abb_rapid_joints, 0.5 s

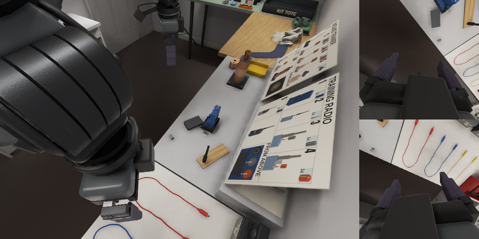R joints -17 140 37 112 -78 47 142, 410 -307 385, 0 0 -100, 0 -100 0, 94. L joints 139 19 -125 92 -75 45 154, 504 145 354, 0 0 -100, 0 -100 0, 94. Torso joints 500. Base. Camera 479 -399 673, 7 60 -80, 99 -11 0
T_ROB_R: MoveAbsJ [-17.0,139.9,37.4,112.2,-77.6,47.0,142.0], vmax, fine, tool0;
T_ROB_R: g_MoveTo 94.0;
T_ROB_L: MoveAbsJ [139.1,19.2,-124.8,91.7,-74.6,45.2,154.1], vmax, fine, tool0;
T_ROB_L: g_MoveTo 94.0;
Set_torso [500.1];
Set_base [0.0,0.0,0.0];

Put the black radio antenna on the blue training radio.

T_ROB_R: MoveAbsJ [-17.0,140.1,37.4,112.0,-77.7,47.1,141.9], vmax, fine, tool0;
T_ROB_L: MoveAbsJ [139.1,19.3,-124.7,91.7,-74.5,45.1,154.2], vmax, fine, tool0;
Set_base [50.4,140.1,-18.3];
